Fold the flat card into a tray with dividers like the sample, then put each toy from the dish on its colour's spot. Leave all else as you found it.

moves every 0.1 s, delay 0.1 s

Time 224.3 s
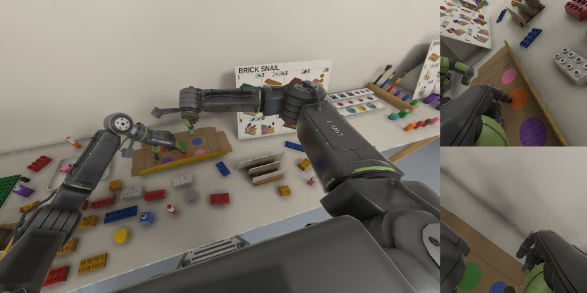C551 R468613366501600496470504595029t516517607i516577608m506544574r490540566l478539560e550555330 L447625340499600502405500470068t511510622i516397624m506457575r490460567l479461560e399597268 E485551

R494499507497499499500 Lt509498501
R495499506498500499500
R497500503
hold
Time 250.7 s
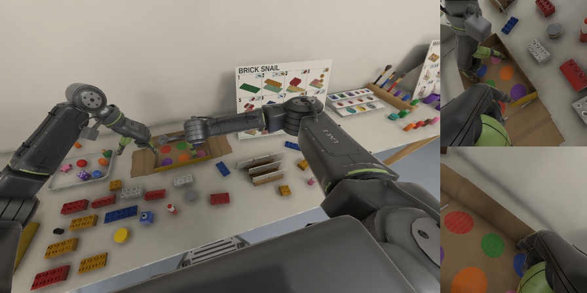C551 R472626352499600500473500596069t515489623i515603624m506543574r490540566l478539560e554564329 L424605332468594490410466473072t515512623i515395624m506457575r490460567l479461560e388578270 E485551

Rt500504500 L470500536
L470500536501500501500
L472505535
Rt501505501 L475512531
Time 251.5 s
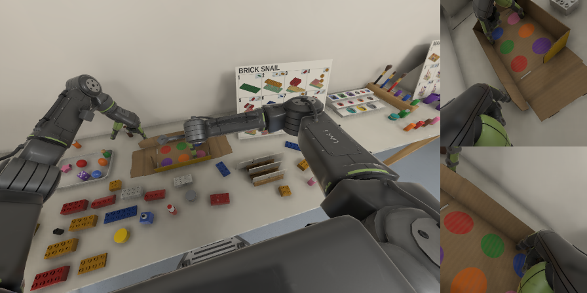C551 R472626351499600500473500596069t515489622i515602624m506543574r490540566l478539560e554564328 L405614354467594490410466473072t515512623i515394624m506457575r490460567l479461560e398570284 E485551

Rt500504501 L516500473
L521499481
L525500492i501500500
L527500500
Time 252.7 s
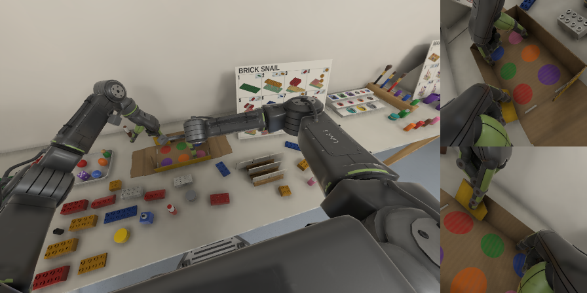C551 R472626352499600500473500596068t515489623i516603625m506543574r490540566l478539560e554564329 L424615352467594490410466473072t515512623i516395624m506457575r490460567l479461560e401576284 E485551

hold
hold
hold
Ri502489503 L500499499
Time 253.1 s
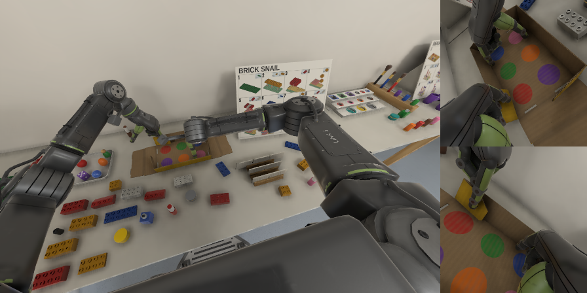C551 R472626352499600500473500596068t515490623i516603625m506543574r490540566l478539560e554564329 L424615352467594490410466473072t515512623i515394624m506457575r490460567l479461560e401576284 E485551

hold
hold
hold
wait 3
L500493496501500498500t500495502i500510502e494498497
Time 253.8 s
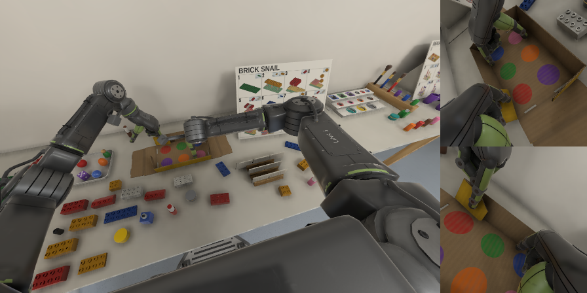C551 R472626352499600500473500596068t515490623i515602625m506543574r490540566l478539560e554564329 L424615352467594490410466473072t515512623i515394624m506457575r490460567l479461560e401577283 E485551

Ri502490502 L501487493501500496500t500489502i500515502e490497493
L507486491501500495500t500489501i500509501
L514488490501500495500t500490500i500504500
L521493491501500496500t500497500i500502500
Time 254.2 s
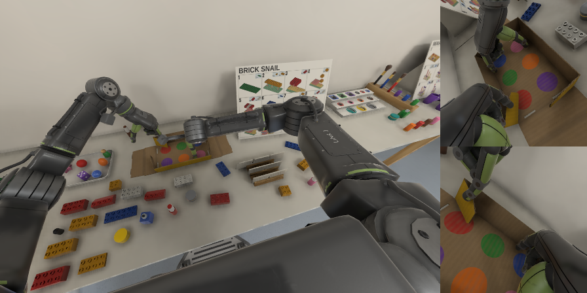C551 R472626352499600500473500596068t515490623i515603624m506543574r490540566l478539560e554564329 L427610349473596492408472473055t515501625i515407626m506457575r490460567l479461560e398576281 E485551

Ri502489503 L524497492501500496500i499500500
L525499493501500495500t500495500i500506500m500500499r500500499l500500499
L525499493501500495500t500498500i500501500m500500499l500501500
L525500493501500495500t500493500i501508500m500500499l500500499
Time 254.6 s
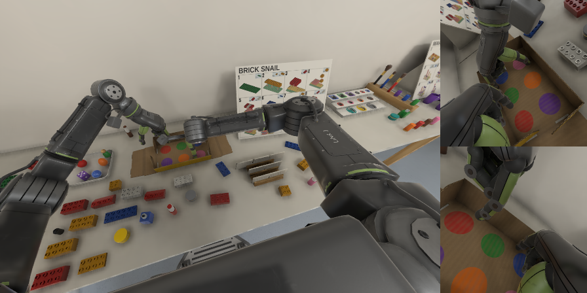C551 R472626352499600500473500596068t515490623i515603625m506543574r490540566l478539560e554564329 L437609346479598494406478472049t515497625i515410626m506456574r490460566l479461559e398579280 E485551

L525501493502500495500t500501500i500498500m500500501l500500501
L522506493502500496500m500500501
L518511494501500496500
L511516496501499495500
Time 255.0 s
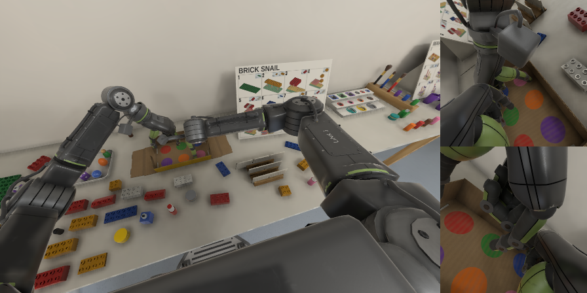C551 R472626352499600500473500596068t515490623i515603625m506543574r490540566l478539560e554564329 L448611343485599496405485472048t516496625i515410626m506457575r490460566l478461560e399583279 E485551

R502509497 L504519499501500495500l501500500
R502503497 L500518499501500495500
R502496497 L500516499502500495500
R502487497t500501500 L499513499502500496500
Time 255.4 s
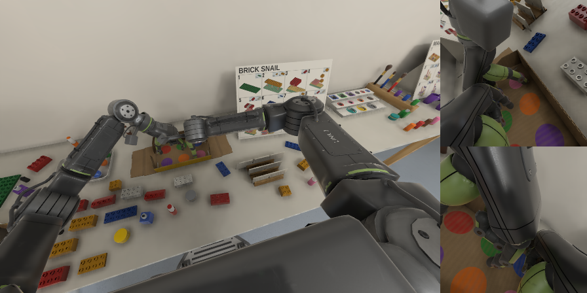C551 R472625351500600499473501596065t516492623i516601625m506543574r490540566l478539560e555564328 L450619342493600498404493471049t515497625i515409626m506456575r490460566l479461560e400589275 E485551

R503478498497500499500t500497500 L500510499502500496500
R504471501496500499500t499496500i499507499 L500509498
R506470503496499498500t500496500i499512497 L500510499500500499500
R508477508495500498500t500498500i498512497 L501509499
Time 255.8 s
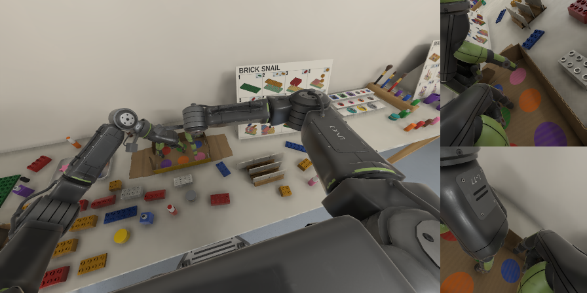C551 R474616351501600494473506596066t515489623i517596627m506543574r490540566l478539560e556560329 L450624342498600500404498471049t515497625i515409626m506456575r490460566l479461560e400593272 E485551

R509485512494500499500e506488500 L500512499
R506493509496500499500 L500512499e501502499
hold
R500501500 Lt499499500
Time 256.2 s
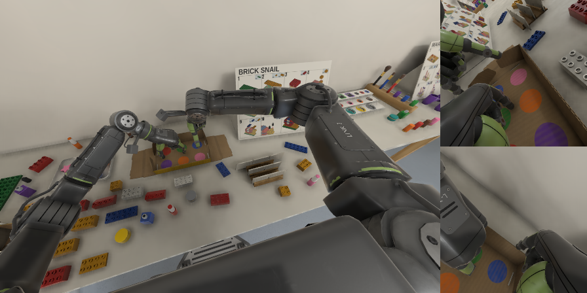C551 R476611355503599488473513595071t515488623i515604624m506543574r490540566l478539560e558555330 L450625343500600501404500472049t516498625i515411626m506456575r490460566l479461560e399593272 E485551

Li500497500
hold
Lt499499499
R501501500
R501502501 Lt498499499i499497499
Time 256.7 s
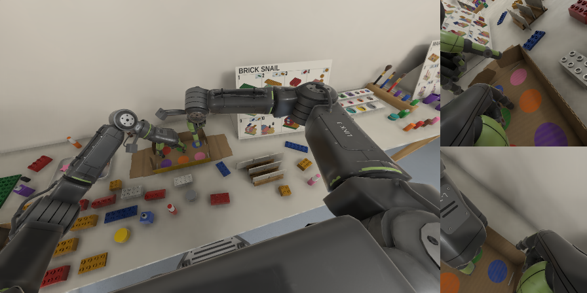C551 R476611355503599488473512595071t515488623i515604624m506543574r490540566l478539560e558555330 L450624343500600501404500472049t516498624i515411626m506456575r490460566l479461560e400593272 E485551

Li499497499
Lt498498501
Li499497500
hold
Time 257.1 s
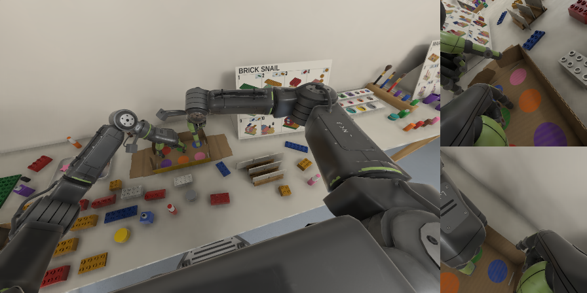C551 R476611355503599488473512595071t515488623i515604624m506543574r490540566l478539560e558556330 L450625343500600500404500471049t515498624i515410625m506456575r490460566l479461560e399593272 E485551

Rt500499500i500503499m500501501
Rt500494497i502510496m500504512r500499505l501499501
Rt498486492i503516492m498527534r498509529l501500515
Rt500481488i505519488m498564538r496544547l497520540 Li500496501
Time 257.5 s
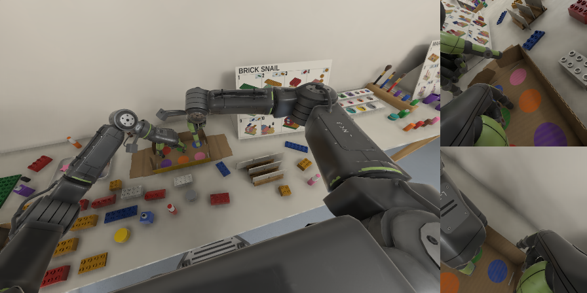C551 R476611355503599488473512595078t515484621i516609622m506545581r490540569l479539561e558556330 L450624343499600500404500471049t515497624i515410625m506456575r490460566l479461560e399593272 E485551

Rt502482487i504517487m498579521r496579536l492563539
Rt500489490i503511490m500558502r498581510l489583509
Rt501494495i502506493m501527494r502551491l494563489
Rt497498498i501503497m501511495l498531480 Li500495499
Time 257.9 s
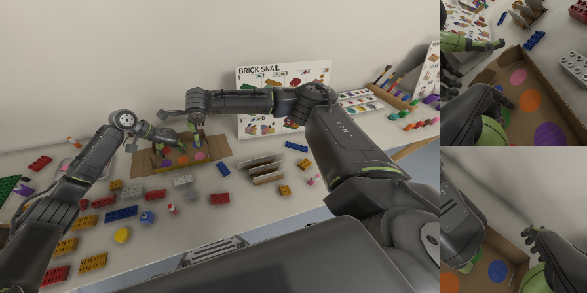C551 R476611355503599488473512595096t515465608i521628609m504623612r486619611l470607599e558556330 L450624343500600501404500471049t515497625i515410626m506456575r490460566l479461560e400593272 E485551

Rt500499499m500506497r501506496l500509490
R501502498499501500500l500504495 Lt499496500i500498500m500500499
R501507495498502500500 Lt500492500i500505500m500500497r500500498l500500498
R500514495498502500500 Lr500500497
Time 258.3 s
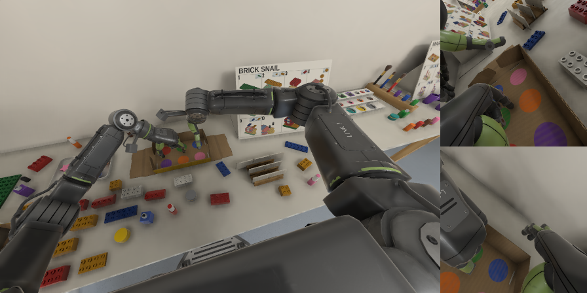C551 R477612354503599487474513596096t515463606i521630607m504630608r487630605l470623586e558556330 L450624343500600501404500471049t515497624i515410626m506456574r490460566l479461560e399593272 E485551

R500520498e496506500 Lt500493500i500504500m500500497l501500497
R501518497e498505500 Lt500495500i500503500m500500497r500500497
R503509492e503505499 Lt500497500i500501500m500500497l500500498
R504502488501500500500 Lr500499498l500499498
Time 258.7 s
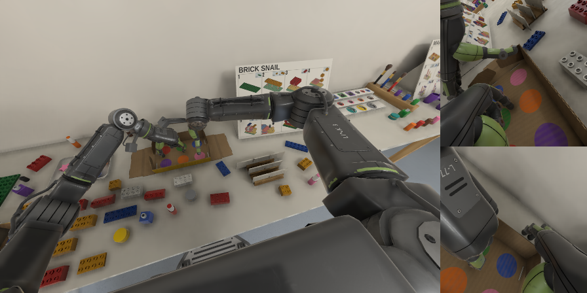C551 R476618352503599486475514596096t515463606i521630607m504630608r487631605l469624585e557558329 L450624343500600501404500472047t515496624i515411625m506456570r490460562l479461557e399593272 E485551

R504500488502500500500 Lt500499500i500500501r500499500l500499499
R503501491502500500500 Lm500500501l500500501
R501499497 Li500499500m500500502r500500502
R500495501503500501500 Lt500500501m500500503r500500502l500501502
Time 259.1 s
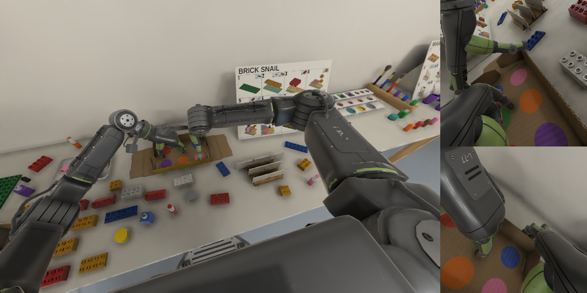C551 R478620348503599489475512596096t515463606i521631607m504630608r487631605l469624585e559560329 L450625343500600501404500472047t516496624i515411626m506456569r490459562l479460556e400593272 E485551

R500489502505500502500i500499500 Li500498500
R501488498508500502500 Lr500500501
R503493490512500503500 Lt499500500m500500501r500500501
R504499487513500503500 Ll501500501
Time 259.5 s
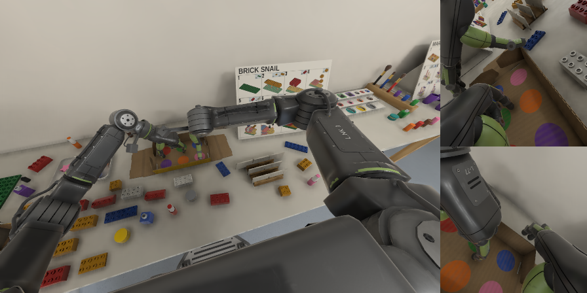C551 R478616348500600499475501597096t515463606i521630607m504630608r487631605l469624585e559559329 L450625343500600501404500472047t516496625i515411626m506456572r490459564l478461558e399593272 E485551

R503503489511500503500 Lm500500501r500500501
R502506493507500502500e501503500
R501511496504500501500
R499510502502500501500
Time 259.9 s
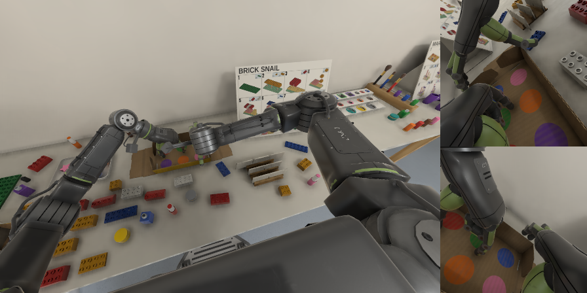C551 R479617344496599514475486596096t515463606i521630607m504630608r487631605l469624585e561560329 L450624343500600501404500471047t515496625i515411626m506456573r490459565l479461558e399593272 E485551

R497506509
R497501514
R497499514499500500500
R497498512498500500500
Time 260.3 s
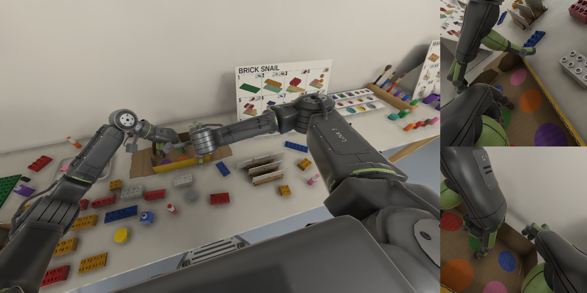C551 R478620348496599514475486596096t515463606i521630607m504630608r487631605l469624585e560562329 L450624343500600501404500471047t515496625i515411626m506456573r490459565l479461559e399593272 E485551

R497499512498501499500t500501500
R498504509496500498500
R499507507493500498500
R500509506492501498500
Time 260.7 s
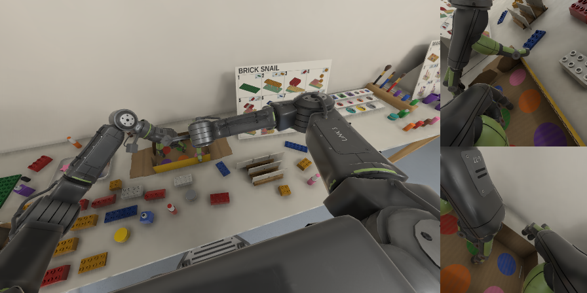C551 R477620351498600507474492596096t516462605i521630607m504630608r487631605l469624585e559561329 L450624344499600501404500471047t515495624i514411625m506456573r490459565l479461559e399593273 E485551

R500510505493501498500t499502502e497500500
R501509501496501499500e499501500
R503507496500500500500t499503503e502501500
R504509495502500500500t500503503
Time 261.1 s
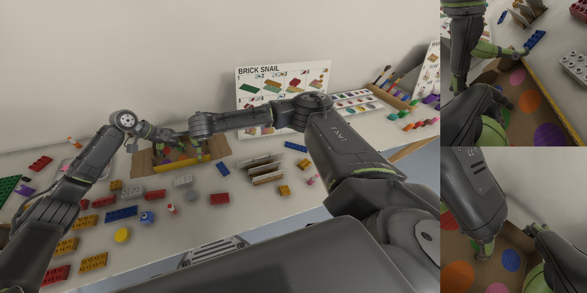C551 R477622350500600498475502597096t515463605i521630606m504630608r487631605l469624585e558561329 L450624344499600501404500471047t515495624i514411626m506456573r490459565l479461559e399593273 E485551

R503512497i499499501
R502514498
R502516499i499498502
R502517499
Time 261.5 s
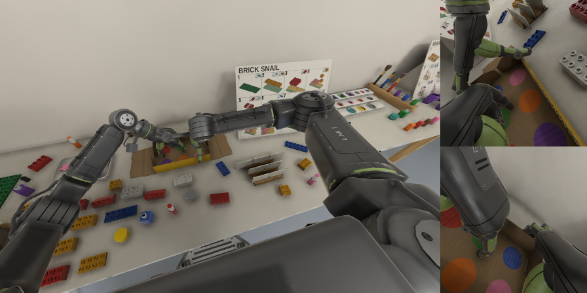C551 R477622349500600498475502597096t514463606i521631606m504630608r487631605l469624585e559561329 L450624343499600501404500471047t515495624i514411626m506456573r490459565l479461559e399593273 E485551

R503516499t501502502
R503516499
Rt502502502i501497503
Ri501496503
L500508499
Ri501495503 L500500499
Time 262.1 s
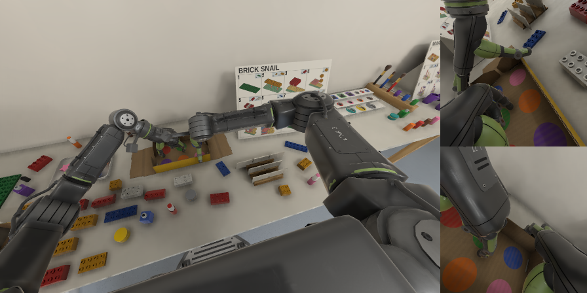C551 R477622349500600496475503597096t514463606i521632606m504630608r487631604l469624585e559561330 L450624344499600501404500471047t515495624i514411625m506456573r490459565l479461559e399593273 E485551

L500490499
Rt502503502 L500477500500500500500t501502500i501500500m500500502r500500502l500500501
Ri500496503 L494469498500500499500t501497496i500507491
Ri500496504 L483469496500501498500t502490489i500511485m500500501r500500501
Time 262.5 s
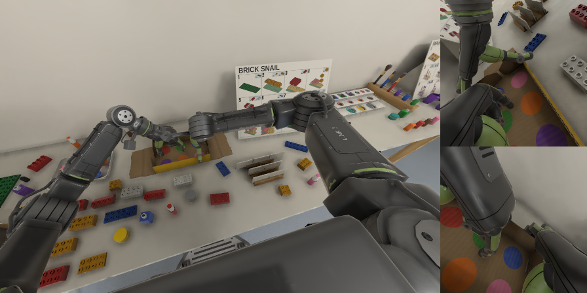C551 R477622349500600496475504597096t515463606i521630606m504630608r487631604l469624585e559561329 L450619343499600500404499471048t515496625i515409626m506457573r490460565l479461559e399591273 E485551

Rt502503503i500495504 L472478493t501488483i501511483
L464490490501500498500t500493487i500502492
L460498489501500498500t499498492i500502495
Rt502504503 L458500488500500498500t499500500i500501500
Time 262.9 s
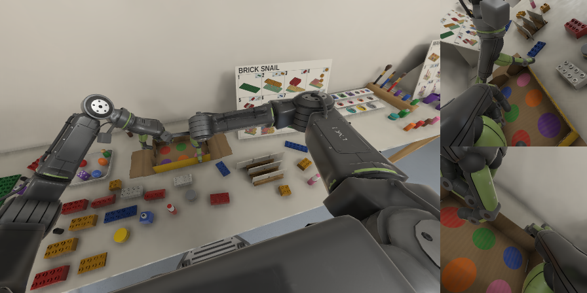C551 R477622349499600496475503597096t515463606i521630607m504630608r487631604l469624585e559561329 L439610340502600501404502472030t517484610i516422609m506457574r490460566l479461559e392587270 E485551

L458501488500501498500t499496500i501506498m500500498r500500498l500500498
L458501489500501498500t500499500i500501500m500500499r500501500l501500500
L464507491500500498500t501495497i501504498m500500498r500500498l500500499
L474517493t501501498i500498500m500500501r500500501l500500501
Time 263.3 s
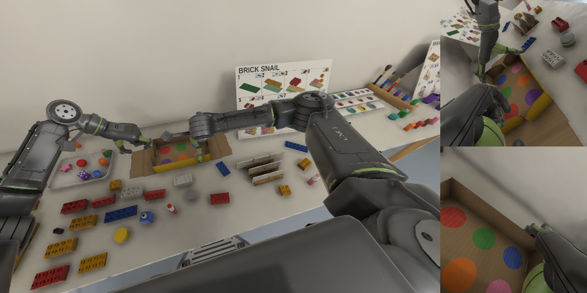C551 R477622349499600496475503597096t515463605i521630607m504630608r487631604l469624585e559561329 L420610334505600502404505473026t516482608i516425608m506456573r490460565l479461558e385586261 E485551

Rt502504504i500494504 L485523496500500499500t500502499
L495522499500500498500
L500515501m500500501
Ri500494503 L501506501
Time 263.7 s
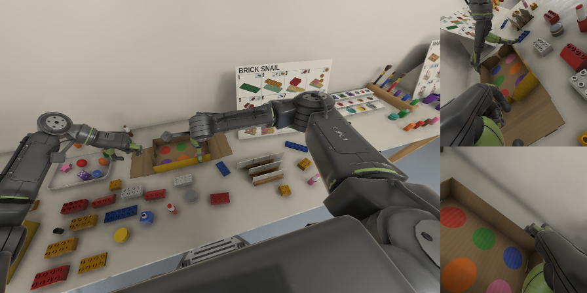C551 R477622349500600496475503597096t515463606i521630607m504630608r487631605l469624585e559561329 L413619332508600502404508472028t516483607i516423608m506457574r490460566l479461559e384589256 E485551

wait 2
Rt501504504
Ri500495504
L501500501
hold
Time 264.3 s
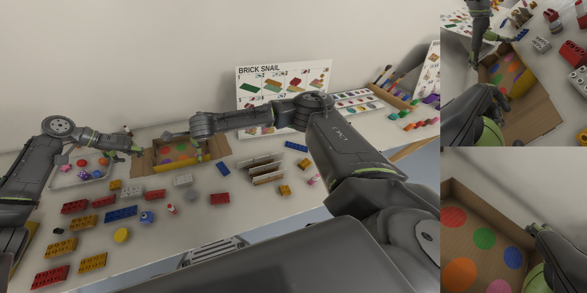C551 R477622349500600496475504597096t515464607i521630606m504630608r487631604l469624585e559561329 L413620332508600502404508472029t516484607i516423608m506457574r490460566l479461559e384589256 E485551

Rt502504503
hold
Ri501494505
hold
L501504501
L501511501
L501515501
Rt501505503i500493504 L500514501
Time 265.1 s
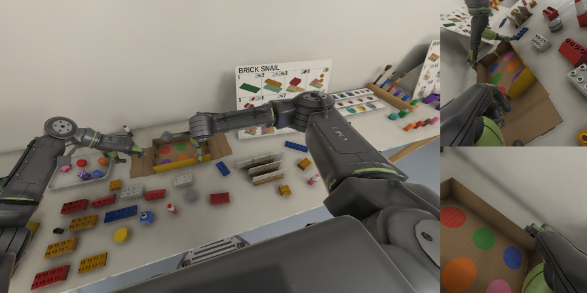C551 R477622349499600496475503597096t515463606i521630607m504630608r487631605l469624585e559561329 L413623333508600502404508472029t516484607i516423608m506457574r490460566l479461559e384590256 E485551

L500512500501501500500
L500511500
L500508501500500500500
Rt502506505 L500504501
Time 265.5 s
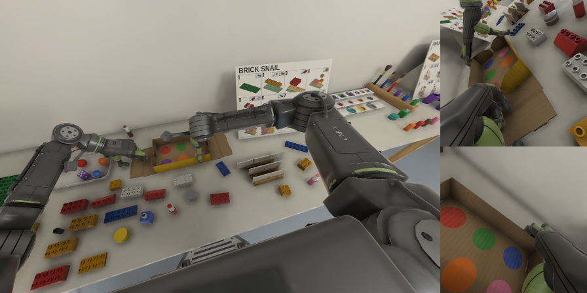C551 R477622349500600496475503597096t515463605i521629607m504630608r487631605l469624585e559561329 L413628332508600503404509473029t516484607i516423608m506457574r490460566l479461559e386592255 E485551

hold
hold
L505502501
L509501502
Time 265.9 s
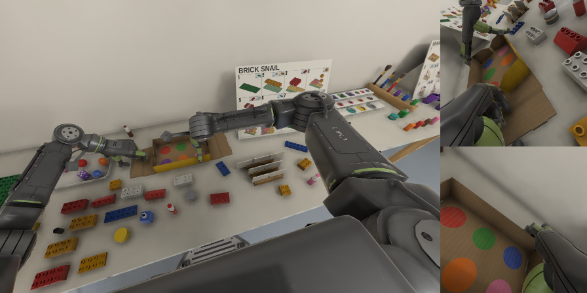C551 R477622349500600496475504597096t515463606i521630607m504630608r487631605l469624585e559561329 L413628333508600503404508473028t516483607i516423608m506457574r490460566l479461559e385592256 E485551

L511501503
Rt502506505 L509501502
L508501502
L507500502t500497499
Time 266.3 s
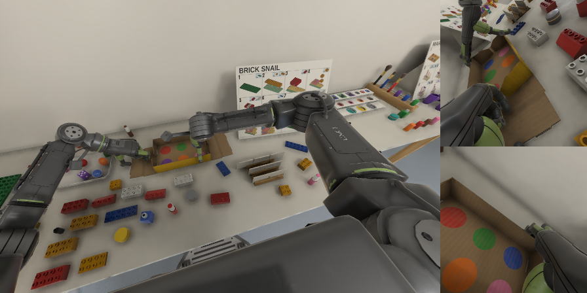C551 R477622349500600496475504597096t514463606i521630607m504630608r487631605l469624585e559561329 L416628333507600503404508472031t516486607i516423608m506457574r490460566l479461559e386593256 E485551

L507499501
Rt503506505 L507497501t500496499e499497500
L507494501t500495498
Ri501494505 L507492502t500494498
Lt500493497
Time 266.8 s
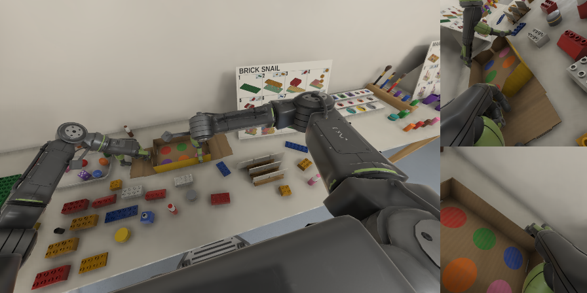C551 R477622349500600496475504597096t515463606i521630607m504630608r487631605l469624585e560561329 L416627333507600503404508472032t516487609i516423608m506457574r490460566l479461559e386592256 E485551

L506497501t500493496
Lt499492496
L507499501
Lt499493496
